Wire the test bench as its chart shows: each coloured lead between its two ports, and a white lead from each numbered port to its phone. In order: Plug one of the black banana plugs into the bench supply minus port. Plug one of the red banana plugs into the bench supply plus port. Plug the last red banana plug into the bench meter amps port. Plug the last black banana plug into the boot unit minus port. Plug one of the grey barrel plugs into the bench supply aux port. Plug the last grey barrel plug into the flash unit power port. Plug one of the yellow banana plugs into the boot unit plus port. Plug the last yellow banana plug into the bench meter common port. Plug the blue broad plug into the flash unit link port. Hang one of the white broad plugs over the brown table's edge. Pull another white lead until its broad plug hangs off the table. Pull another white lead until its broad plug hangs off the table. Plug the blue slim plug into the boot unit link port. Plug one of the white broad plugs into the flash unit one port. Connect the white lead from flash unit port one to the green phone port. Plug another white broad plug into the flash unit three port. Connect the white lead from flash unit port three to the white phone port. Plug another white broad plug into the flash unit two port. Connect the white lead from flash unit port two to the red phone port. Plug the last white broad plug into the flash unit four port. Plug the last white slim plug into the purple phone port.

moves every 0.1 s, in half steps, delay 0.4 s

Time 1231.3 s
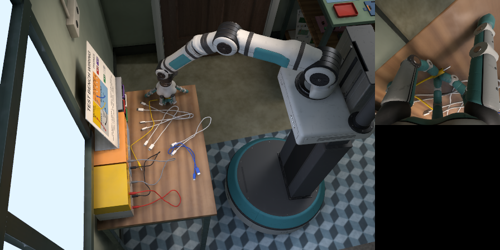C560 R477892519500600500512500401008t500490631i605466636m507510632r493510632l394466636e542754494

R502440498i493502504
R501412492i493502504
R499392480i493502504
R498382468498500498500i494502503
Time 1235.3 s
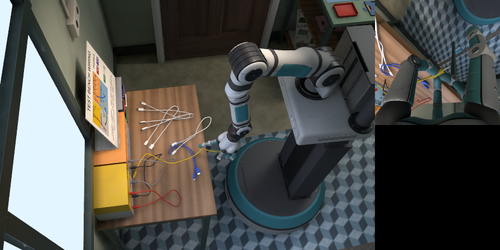C560 R543883437471596496509499400007t500489632i589471646m507510632r493510632l402468641e548722436

R504568500495498538500
R508570503497498522500
R508568503
R506554501500500502500
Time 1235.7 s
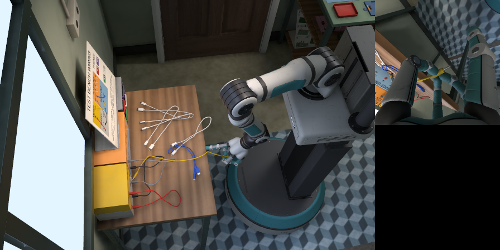C560 R546899438440580494510500401007t500489632i589471646m507510632r493510632l402468641e546761422

R504534500t500512490r507490491
R504516502
hold
hold
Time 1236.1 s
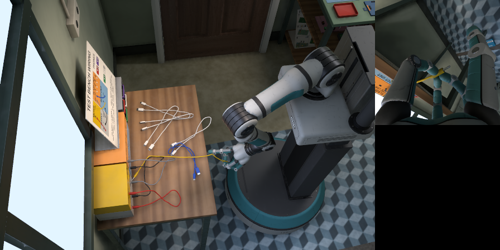C560 R547912438430571492512500401007t500489632i589471646m507510632r493510632l402468641e549778420

hold
hold
hold
hold
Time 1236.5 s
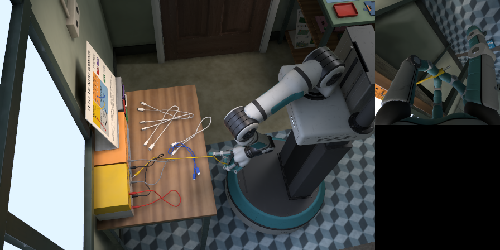C560 R548917438430571492511500401007t500490631i589471646m507510632r493510632l402468641e551783420

hold
Rt500509493m494491492r506491492
Rt500499504m501501504r499500504l502501501
Rt500472517i498501500m518524518r482524518l506502503
Rt500441519i497501501m535547519r465547518l507502503
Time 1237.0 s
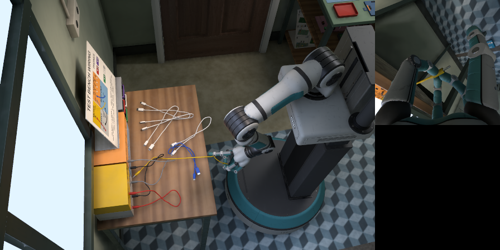C560 R548917438430571492511500401007t500490631i589471646m507510632r493510632l402468641e551783420

Rt500428510i497501501m542557509r458557509l508503503
Rt500453501m528538500r473536501l504501500
Rt500473495m518524494r483523495
Rt500489497m508511496r492511496
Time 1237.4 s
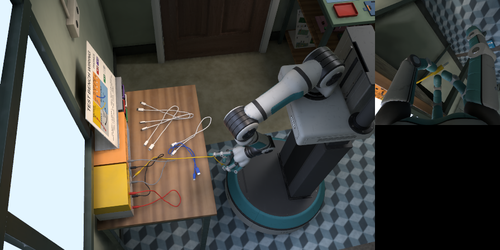C560 R548917438430571492511500401055t500465648i587472646m521529649r479529648l410471646e551783420

hold
Rt500497499
hold
hold
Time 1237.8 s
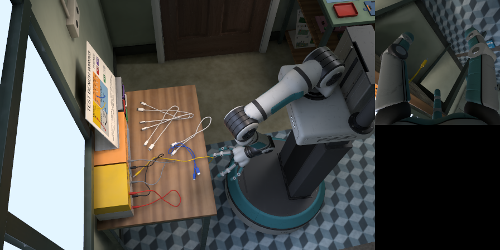C560 R548917438430571492511500401158t500413648i586472647m551570648r449569648l415472647e551783420

hold
hold
hold
hold
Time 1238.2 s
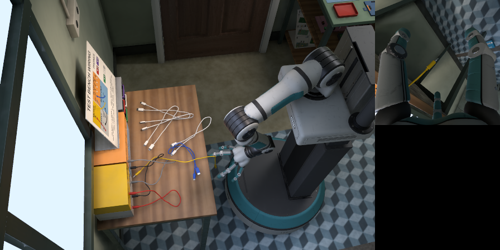C560 R548917438430571492511500401158t500410647i586472647m553573647r447572646l414472646e551783420

hold
hold
hold
hold
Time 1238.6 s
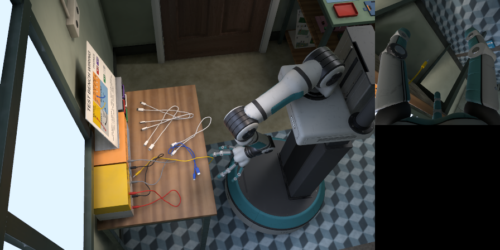C560 R548917438430571492511500401158t500410647i586472647m553573647r447573646l414472646e551783420

hold
hold
hold
hold
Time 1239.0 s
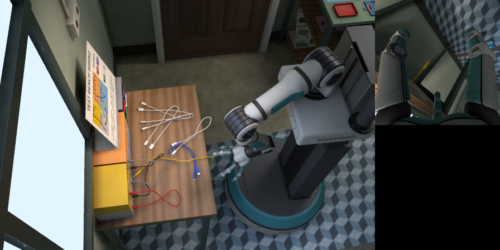C560 R548917438430571492511500401158t500410647i586472647m553573647r447573646l414472646e551783420

hold
hold
hold
hold
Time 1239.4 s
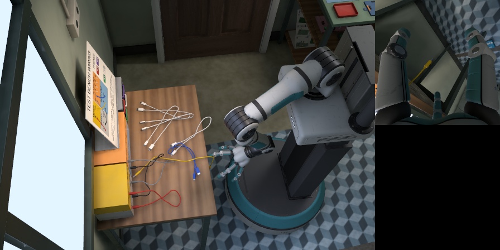C560 R548917438430571492511500401158t500410647i586472647m553573647r447573646l414472646e551783420

hold
hold
hold
hold
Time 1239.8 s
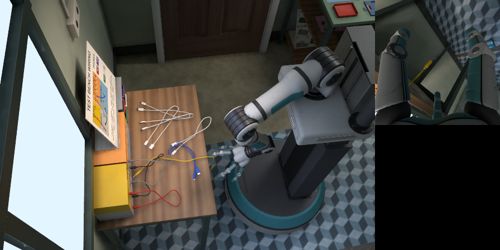C560 R548917438430571492511500401158t500410647i586472647m553573647r447573646l414472646e551783420

hold
Rt500503500i497501500m498498500r502497500l504502500
Rt500507500i493502500m496495500r504494500l507503500
Rt500510500i491503500m494492500r506492500l510503500
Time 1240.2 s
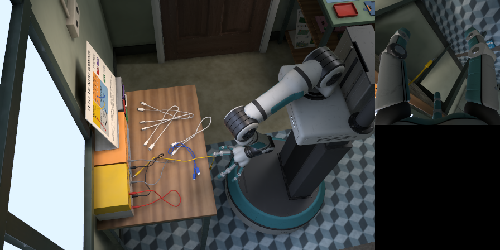C560 R548917438430571492511500401158t500410647i586472647m553573647r447573646l414472646e551783420

Rt500511500i490503500m494491500r506492500l510503500
Rt500509500i490503500m494491500r506492500l510503500
Rt500507500i490504500m494491500r507491500l510503500
Rt500505500i490504500m493491500r507491500l511504500
Rt500505500i489504500m493491500r507491500l511504500
Rt500506500i489503500m493491500r507491500l511504500
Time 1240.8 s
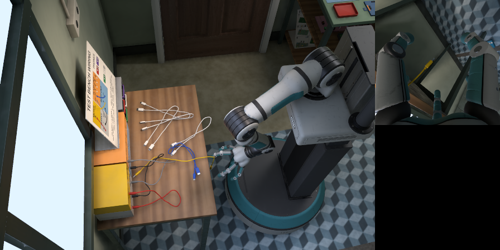C560 R548917438430571492511500401144t500420647i576475647m547565647r453564647l424475646e551783420

Rt500507500i489503500m493491500r507491500l511504500
Rt500508500i489503500m493491500r507490500l512504500
Rt500509500i489504500m493491500r507490500l512503500
Rt500509500i489504500m493490500r507490500l512503500
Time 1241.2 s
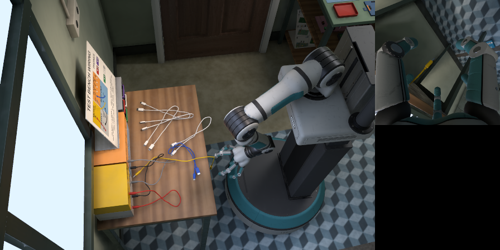C560 R548917438430571492511500401121t500428647i564479647m539554647r461554647l437480646e551783420

Rt500509500i489504500m493490500r507490500l511503500
Rt500509500i488504500m493490500r507490500l511504500
Rt500510500i488504500m493490500r507490500l511504500
Rt500511500i488504500m493490500r507490500l511504500
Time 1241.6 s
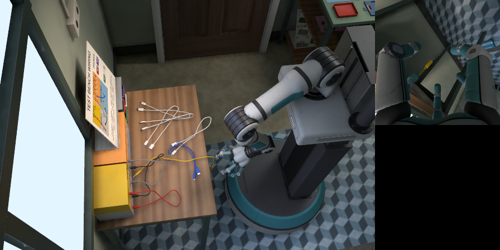C560 R548917438430571492511500401097t500437647i552483647m531544647r469543647l450484646e551783420

Rt500511500i489504500m493490500r507491500l511504500
Rt500511500i494502500m496495500r503495500l505502500
Rt500511500i494502500m497496500r503496500l505502500
Rt500511500
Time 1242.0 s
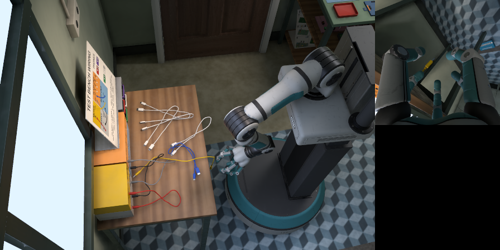C560 R548917438430571492511500401068t500450647i537488647m522531647r478530647l464488647e551783420

Rt500503499i496501499m498497499r502497499l503501499
Rt500509496i486504494m491488494r509489494l514504494
Rt500503500i500500499m500499500r501500500l501500500
Rt500503500i497501499m498497499r502498499l503501500
